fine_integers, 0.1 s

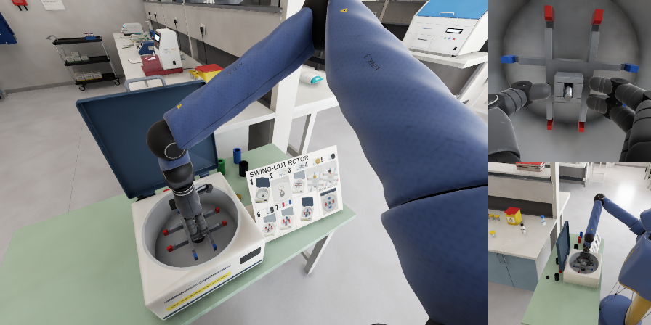R 542 79 142, 2 0 -100, -95 -31 -2, 50, tips 0 -37 160, 15 35 161, -15 35 161. Base. Head -11 40. Camera 141 -19 738, 75 -15 -65, -19 -98 0
54226,7915,14156,-25356,18340,-293,4979,0,-3704,16006,1517,3525,16115,-1517,3525,16119,0,0,0,-1924,6976

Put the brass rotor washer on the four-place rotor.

54464,7258,17111,-25136,18605,-184,4572,0,-3506,15907,1517,3440,16120,-1517,3440,16124,6,-6,2,-1898,6981
